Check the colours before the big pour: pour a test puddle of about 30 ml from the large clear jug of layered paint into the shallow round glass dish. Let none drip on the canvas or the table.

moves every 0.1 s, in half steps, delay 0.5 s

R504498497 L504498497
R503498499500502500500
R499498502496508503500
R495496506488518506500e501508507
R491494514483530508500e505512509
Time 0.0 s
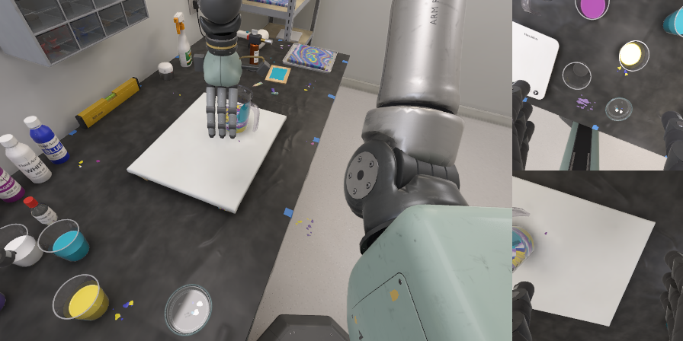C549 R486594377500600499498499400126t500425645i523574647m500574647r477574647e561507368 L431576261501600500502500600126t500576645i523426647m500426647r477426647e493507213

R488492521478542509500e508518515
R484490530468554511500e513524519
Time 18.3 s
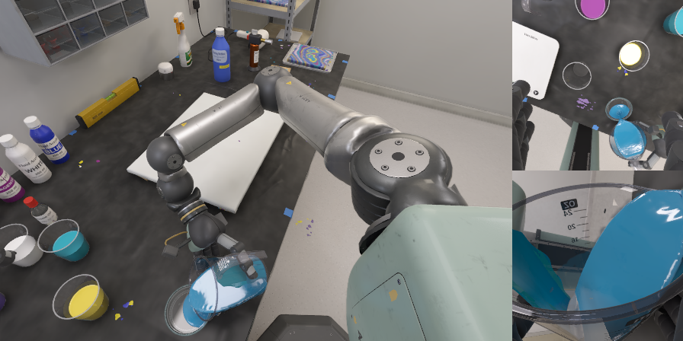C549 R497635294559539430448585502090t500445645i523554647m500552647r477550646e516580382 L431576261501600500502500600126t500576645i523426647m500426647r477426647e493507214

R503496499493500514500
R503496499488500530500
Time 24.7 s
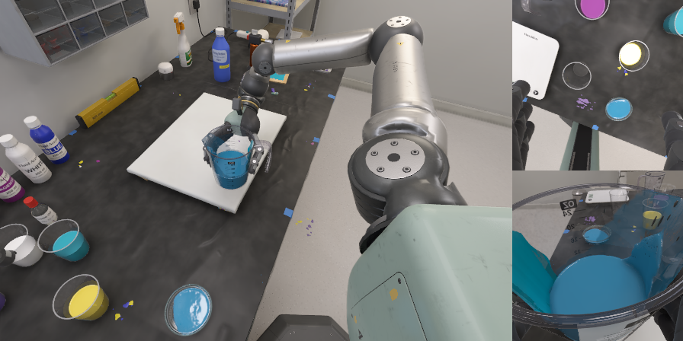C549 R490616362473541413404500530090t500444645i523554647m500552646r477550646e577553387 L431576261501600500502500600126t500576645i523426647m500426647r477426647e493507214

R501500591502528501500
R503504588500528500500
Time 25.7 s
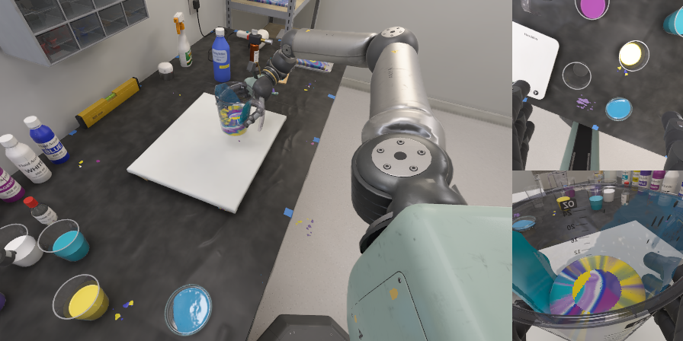C549 R490620414434540437431501573090t500444645i523553647m500552646r477550646e576560388 L431576261501600500502500600126t500576645i523426647m500426647r477426647e493507213

R501528503
R502522496
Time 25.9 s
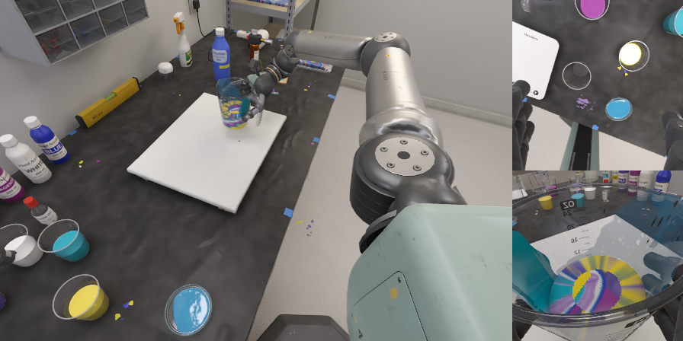C549 R490623423428540443438500579090t500444645i523553647m500552646r477550646e574563389 L431576261501600500502500600126t500576645i523426647m500426647r477426647e493507213

R502516496
R504508497
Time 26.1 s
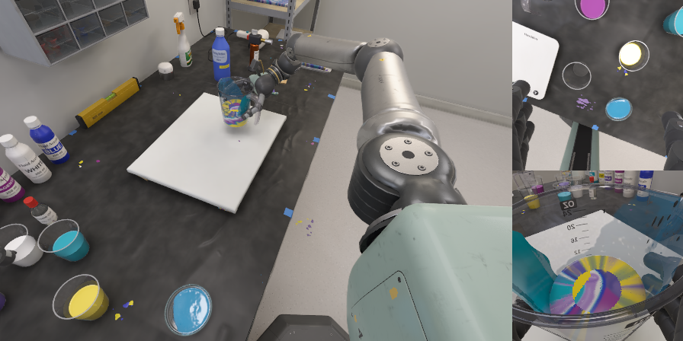C549 R489626427426541447442501581090t500444645i523553647m500552646r477550646e572566390 L431576261501600500502500600126t500576645i523426647m500426647r477426647e493507213

R502502496
R504500497
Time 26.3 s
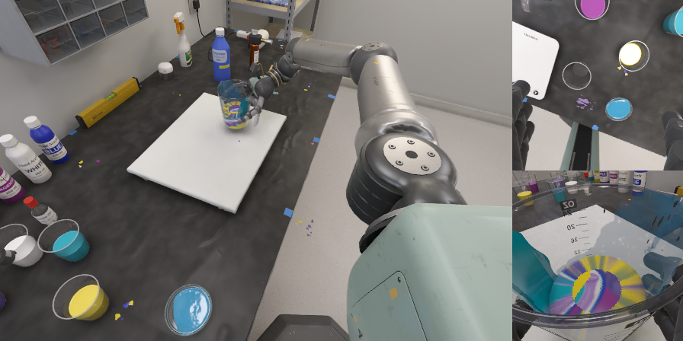C549 R489630428425541447443501582090t500444645i523553647m500552646r477550646e570568390 L431576261501600500502500600126t500576645i523426647m500426647r477426647e493507213

R504498497
R503498499500502500500
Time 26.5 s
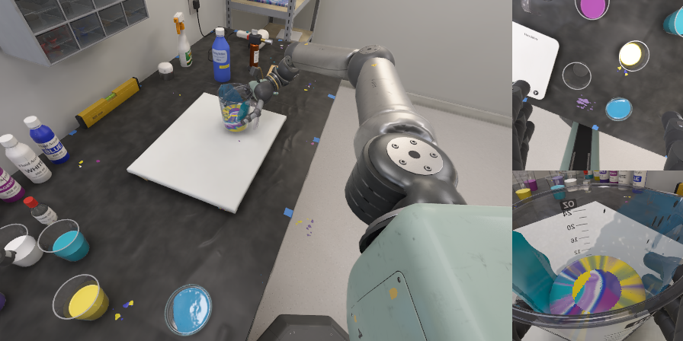C549 R489632428425541447443501582090t500444645i523553647m500552646r477550646e570569390 L431576261501600500502500600126t500576645i523426647m500426647r477426647e493507213

hold
R502498496500500500500
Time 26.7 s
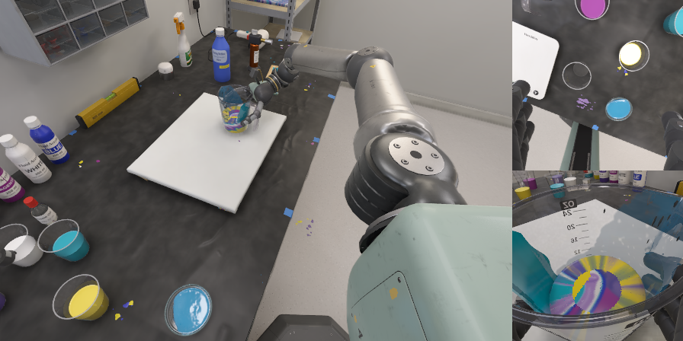C549 R489633428425541447443500582090t500444645i523553647m500552646r477550646e570570390 L431576261501600500502500600126t500576645i523426647m500426647r477426647e493507213

hold
hold
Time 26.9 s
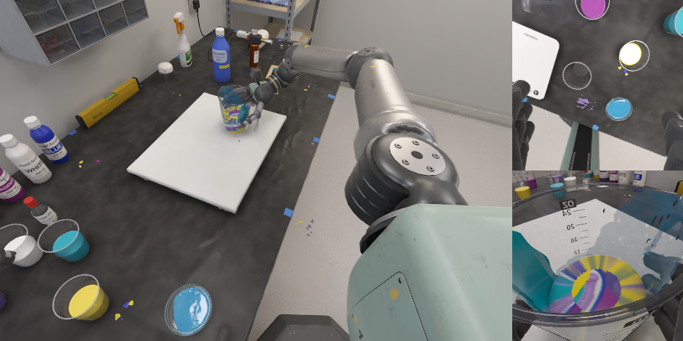C549 R489633428425541448443500582090t500444645i523553647m500551646r477550646e570570390 L431576261501600500502500600126t500576645i523426647m500426647r477426647e493507213

hold
hold
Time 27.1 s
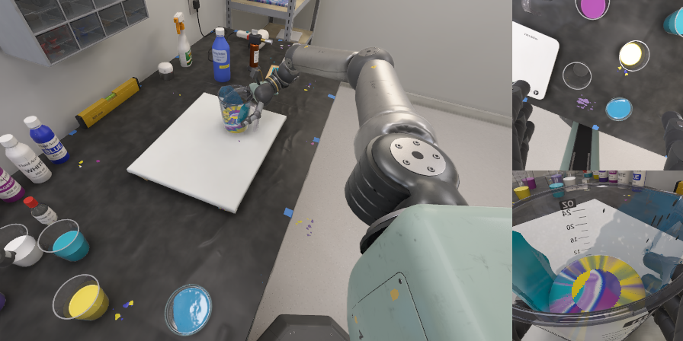C549 R489633428425541448443500582090t500444645i523553647m500551646r477550646e570570390 L431576261501600500502500600126t500576645i523426647m500426647r477426647e493507214

hold
Rt500510501
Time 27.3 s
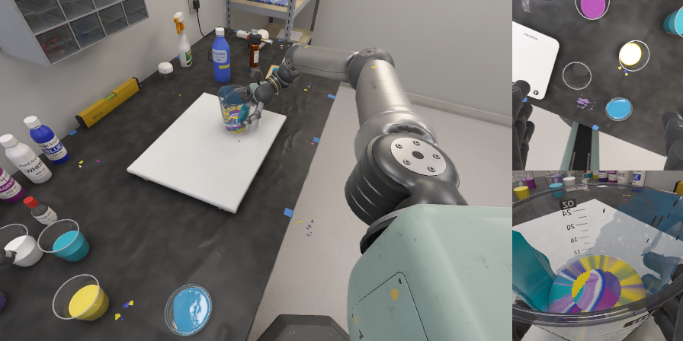C549 R489633428425541448443500582090t500444645i523553647m500551646r477550646e570570390 L431576261501600500502500600126t500576645i523426647m500426647r477426647e493507214

Rt500505501i500499500m500498501r500499501
Rt500496501i500507500m500507501r500509501
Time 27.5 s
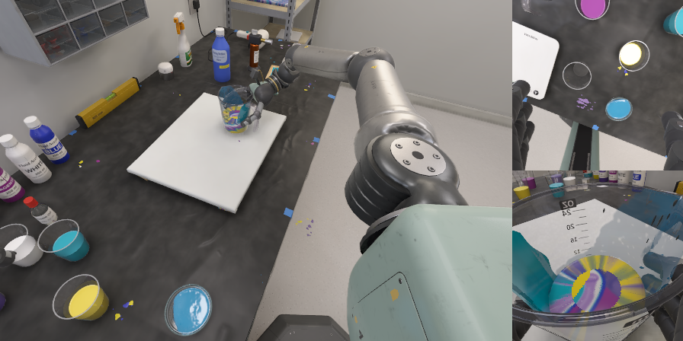C549 R489633428425541448443500582090t500444645i523553647m500551646r477550646e570570390 L431576261501600500502500600126t500576645i523426647m500426647r477426647e493507214

Rt500493501i500511500m500513501r500514501
Rt500492501i500512500m500513500r500514500
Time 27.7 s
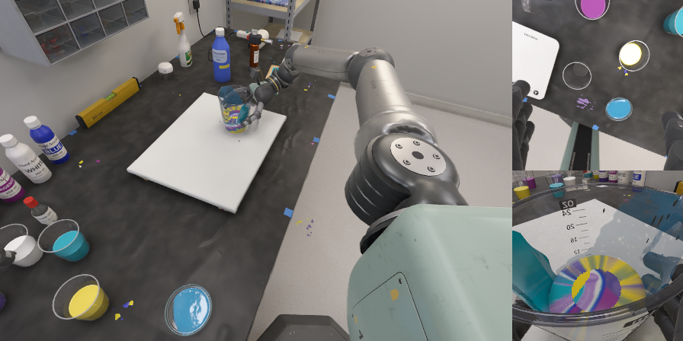C549 R489633428425541448443500582090t500444645i523553647m500551646r477550646e570570390 L431576261501600500502500600126t500576645i523426647m500426647r477426647e493507214

Rt500491499i500507499r500509499
Rt500494499
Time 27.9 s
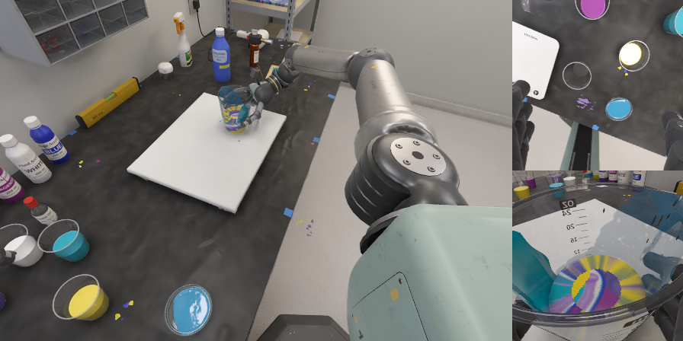C549 R489633428425541448443500582090t500444645i523553647m500552646r477550646e570570390 L431576261501600500502500600126t500576645i523426647m500426647r477426647e493507214

hold
Rt500498500
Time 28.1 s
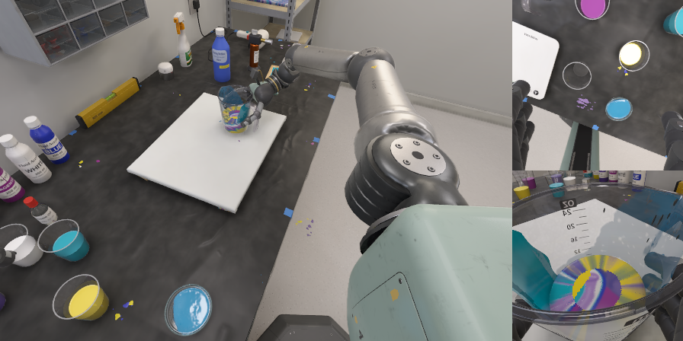C549 R489633428425541448443500582098t500441645i523558647m500557647r477557647e570570390 L431576261501600500502500600126t500576645i523426647m500426647r477426647e493507214

hold
hold
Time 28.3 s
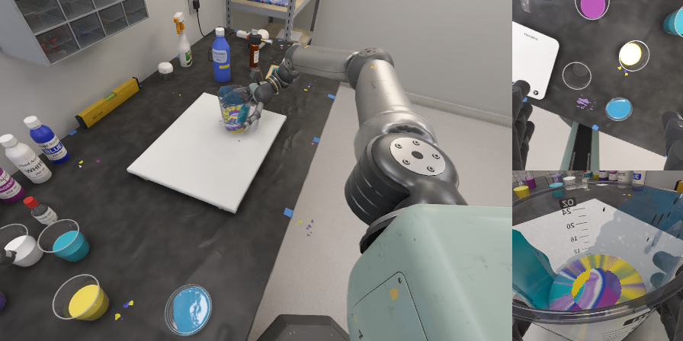C549 R489633428425541448443500582111t500436646i523565647m500565647r477564647e570570390 L431576261501600500502500600126t500576645i523426647m500426647r477426647e493507214

R506496501
R513496506
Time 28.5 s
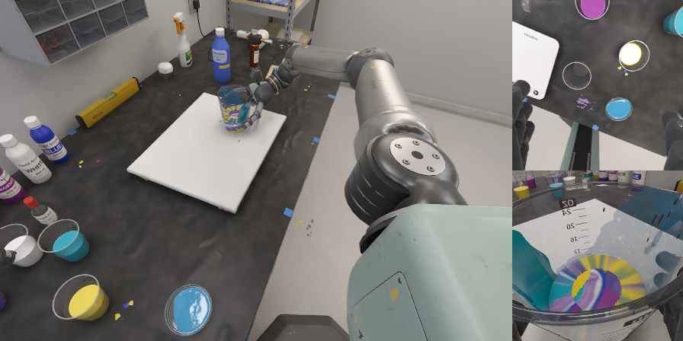C549 R489633428425541448443500582114t500434645i523565646m500565647r477565647e570570390 L431576261501600500502500600126t500576645i523426647m500426647r477426647e493507214

R523496511
R533496518
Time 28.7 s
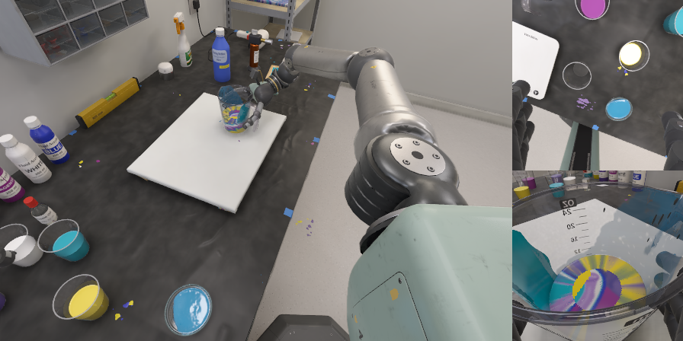C549 R489633428425541448443500582115t500433645i523565646m500566647r477566647e570570390 L431576261501600500502500600126t500576645i523426647m500426647r477426647e493507214

R547494527
R553490534t500499500i500502501m500501500r500501500
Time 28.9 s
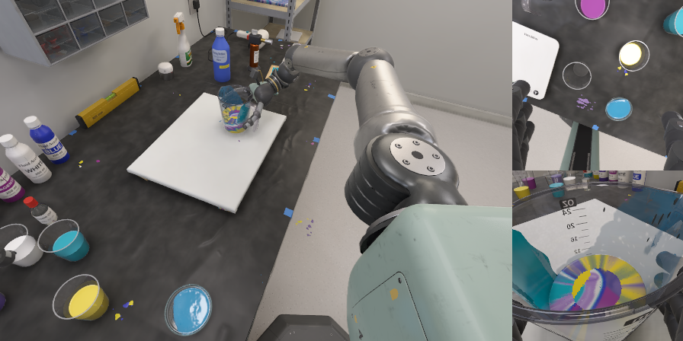C549 R490633429425541448443500582115t500433645i523565646m500566647r477566647e570570390 L431576261501600500502500600126t500576645i523426647m500426647r477426647e493507214

R556484536t500495500i500505501m500505500r500505500
R555476533t500492500i500508500m500508500r500507500
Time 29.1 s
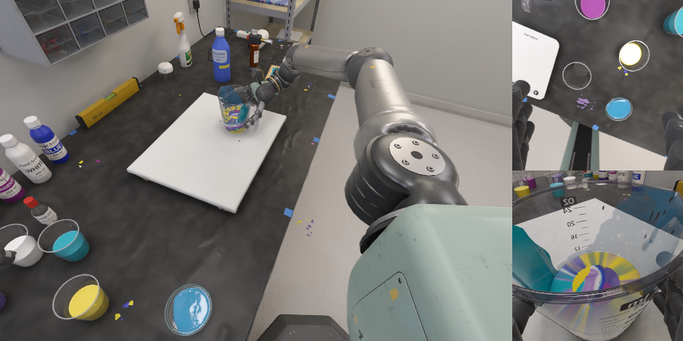C549 R492633430425541448443500582115t500433645i523565646m500566647r477566647e570570390 L431576261501600500502500600126t500576645i523426647m500426647r477426647e493507214

R554468530i500506500r500507500
R549462528e496508500
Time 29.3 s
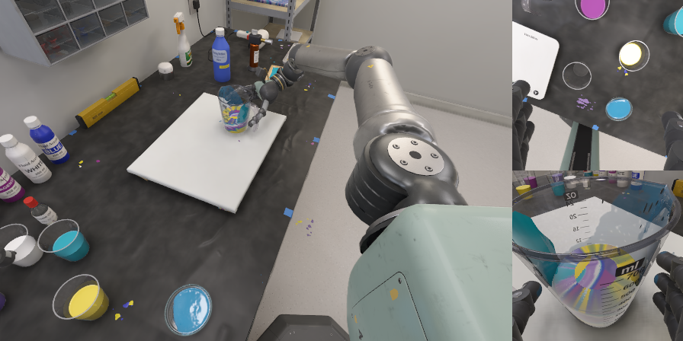C549 R498632434425541448443500582115t500433645i523565646m500566647r477566647e568569390 L431576261501600500502500600126t500576645i523426647m500426647r477426647e493507214

R541460522e504506500
R537462515e503506499
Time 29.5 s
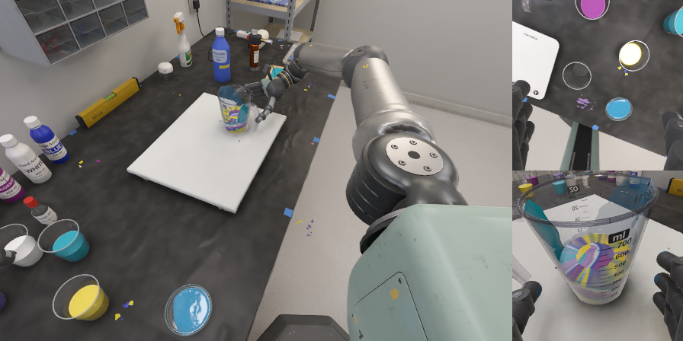C549 R504631439425541448443500582121t500430645i523569647m500569647r477569647e566570391 L431576261501600500502500600126t500576645i523426647m500426647r477426647e493507214

R524470509e497508501
R514480502e500506500
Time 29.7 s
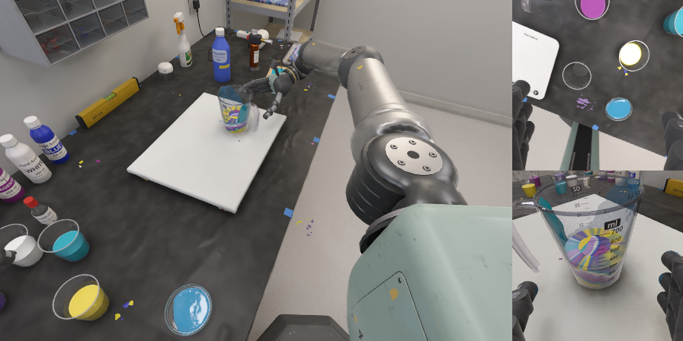C549 R508628442425541448443500582126t500426645i523573646m500573647r477573646e564570391 L431576261501600500502500600126t500576645i523426647m500426647r477426647e493507214

hold
R503494495
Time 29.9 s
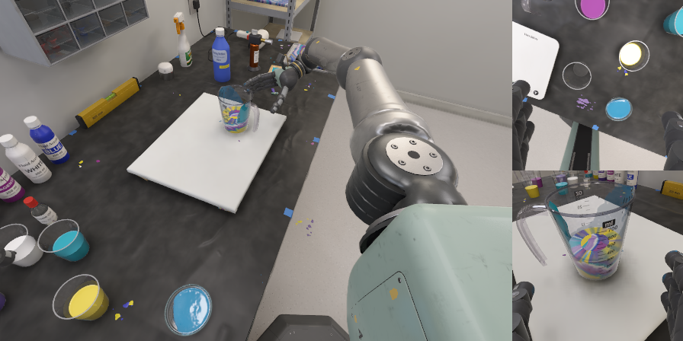C549 R514624445425541448443500582126t500424645i523574647m500574647r477574646e564571391 L431576261501600500502500600126t500576645i523426647m500426647r477426647e493507213

hold
hold
